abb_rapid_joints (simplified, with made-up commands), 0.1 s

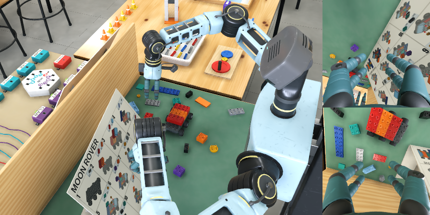R joints 113 36 -110 88 -73 81 117, 533 -158 1055, 7 2 -100, -35 94 0, 55, tips 18 -36 131, 19 36 131, -19 35 131, -19 -36 131. L joints 127 68 -108 129 -71 79 98, 388 191 1094, 16 -21 -97, 79 61 0, 43, tips 19 30 131, 19 -29 131, -19 -30 131, -19 30 131. Torso joints 717. Base. Camera 74 756 1973, 30 -64 -71, -92 -39 -3
T_ROB_R: MoveAbsJ [113.2,36.1,-109.9,87.7,-73.0,81.4,117.1], v10, fine, tool0;
T_ROB_R: g_MoveTo 54.9;
T_ROB_R: Set_thumb [18.2,-35.6,130.9];
T_ROB_R: Set_index [18.6,35.6,131.4];
T_ROB_R: Set_middle [-18.6,35.1,131.3];
T_ROB_R: Set_ring [-18.6,-35.6,131.0];
T_ROB_L: MoveAbsJ [126.9,67.7,-108.0,129.4,-71.5,79.4,98.0], v10, fine, tool0;
T_ROB_L: g_MoveTo 43.1;
T_ROB_L: Set_thumb [18.8,29.8,130.9];
T_ROB_L: Set_index [18.6,-29.4,131.2];
T_ROB_L: Set_middle [-18.6,-29.9,131.0];
T_ROB_L: Set_ring [-18.6,30.2,131.2];
Set_torso [717.5];
Set_base [0.0,0.0,0.0];

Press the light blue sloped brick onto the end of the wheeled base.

T_ROB_R: MoveAbsJ [113.2,35.7,-109.8,87.5,-72.9,81.4,117.4], v50, fine, tool0;
T_ROB_R: g_MoveTo 55.3;
T_ROB_R: Set_thumb [18.2,-35.5,131.6];
T_ROB_R: Set_index [18.6,36.0,131.5];
T_ROB_R: Set_middle [-18.6,35.5,131.3];
T_ROB_R: Set_ring [-18.6,-35.6,131.3];
T_ROB_L: MoveAbsJ [126.9,68.3,-108.1,129.4,-71.5,79.5,97.5], v50, fine, tool0;
T_ROB_L: g_MoveTo 43.5;
T_ROB_L: Set_thumb [18.8,30.0,130.9];
T_ROB_L: Set_index [18.6,-29.2,131.1];
T_ROB_L: Set_middle [-18.6,-29.3,131.1];
T_ROB_L: Set_ring [-18.6,30.5,131.3];
Set_base [0.0,-0.7,-0.1];
